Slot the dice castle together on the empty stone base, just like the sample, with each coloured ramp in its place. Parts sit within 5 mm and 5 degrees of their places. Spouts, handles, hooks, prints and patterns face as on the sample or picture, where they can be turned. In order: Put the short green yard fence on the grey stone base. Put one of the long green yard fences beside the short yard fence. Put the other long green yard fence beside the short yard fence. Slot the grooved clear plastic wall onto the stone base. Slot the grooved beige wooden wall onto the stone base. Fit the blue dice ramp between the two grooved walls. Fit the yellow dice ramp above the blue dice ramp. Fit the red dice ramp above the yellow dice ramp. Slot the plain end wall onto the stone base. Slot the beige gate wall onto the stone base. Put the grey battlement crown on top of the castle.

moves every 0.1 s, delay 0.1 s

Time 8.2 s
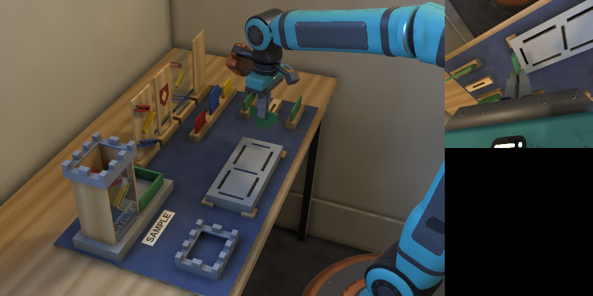C536 R529676529500600500451500413005

R498518489500485500500
R499519493
R500517496500496500500
R500511498
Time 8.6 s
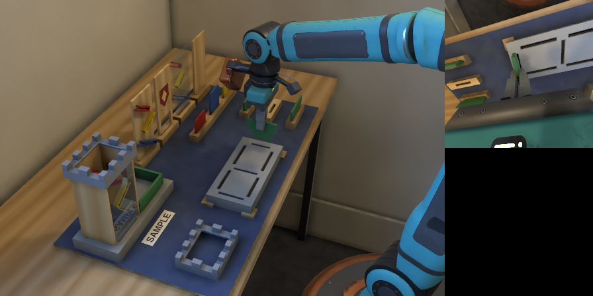C536 R528682527500600500463500407005

hold
hold
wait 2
R501500500
R501503500
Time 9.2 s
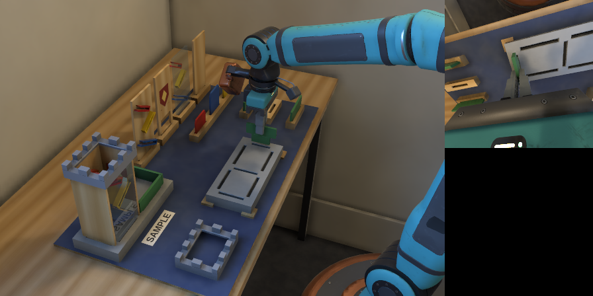C536 R528684526500600500463500407005

R501505501
R500506501
R499506500
R500504499
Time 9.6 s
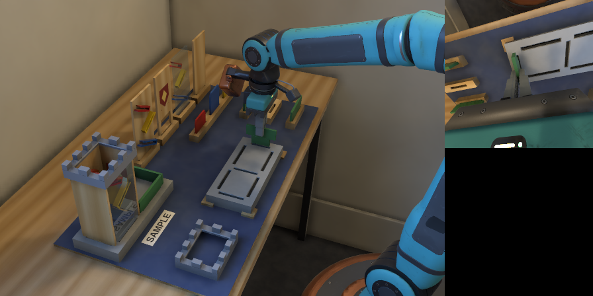C536 R528686527500600500463500407005

R501503498
hold
R502501499
R502500500
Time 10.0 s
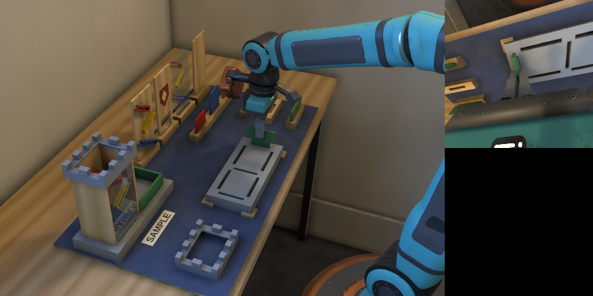C536 R528687527500600500463500407005

R501500501
hold
R499500500
R500502500
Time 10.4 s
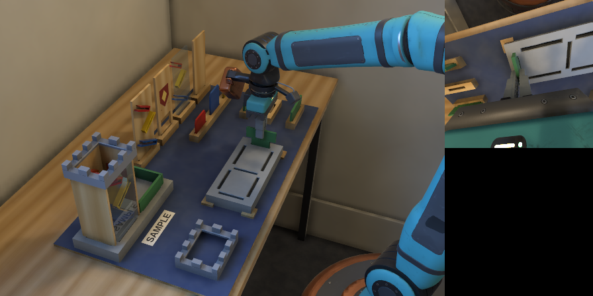C536 R528687527500600500463500407005

R500505500
R500507500
R501507500
R501506499
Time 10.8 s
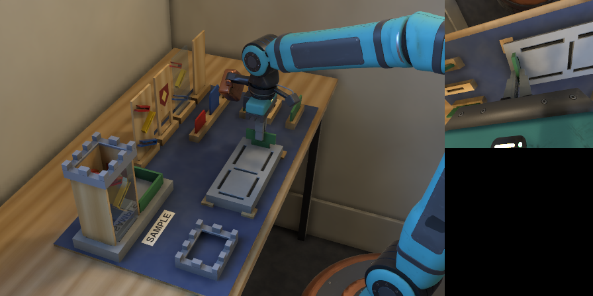C536 R528689527500600500463500407005

R501506499
R501506499
R501506500
hold
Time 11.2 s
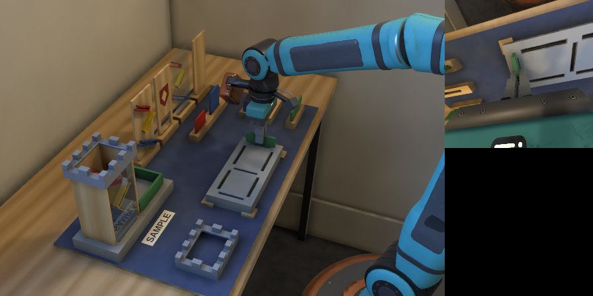C536 R528692527500600500463500407005

hold
hold
R501500500500500500523
hold
hold
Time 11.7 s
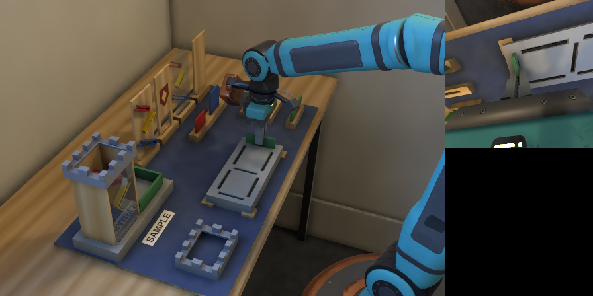C536 R528692527500600500463500407021

hold
R501497499
R500492499
R500485499
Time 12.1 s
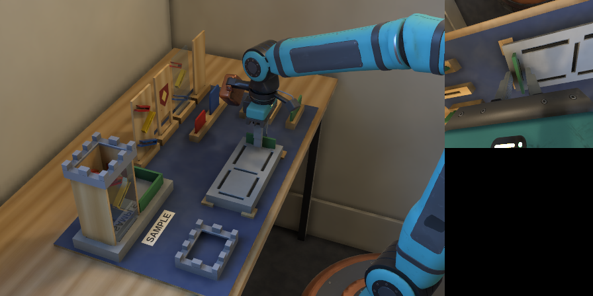C536 R528692527500600500463500407028

R501475500500501500500
R502470501500503500500
R504471504500508500500
R506476508500513500500
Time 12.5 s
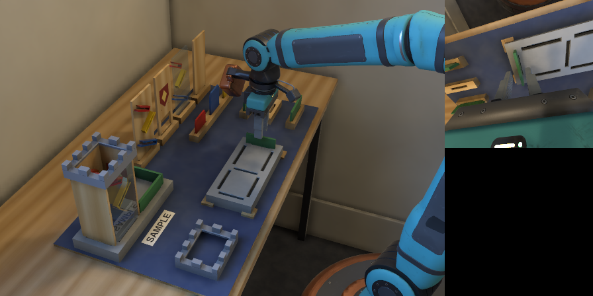C536 R528683527500600500460500408028

R509481512500518500500
R511485515500521500500
R513487519500523500500
R515489521500524500500
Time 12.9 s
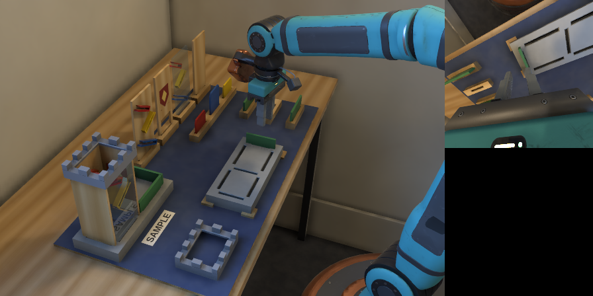C536 R531678532500600500440500420028

R517491523500524500500
R518493524501524500500
R518494525501524499500
R518496525501524499500
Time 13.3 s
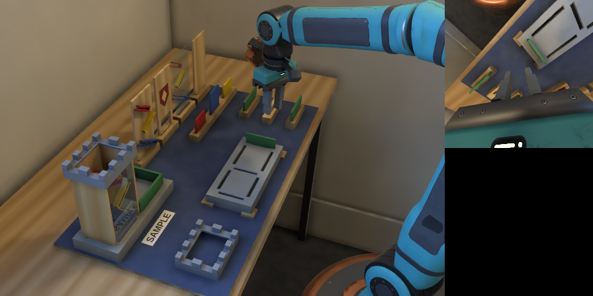C536 R537675541500600500419500441028

R518498525500524499500
R519499526500524500500
R518500525500523500500
R518501525501523500500
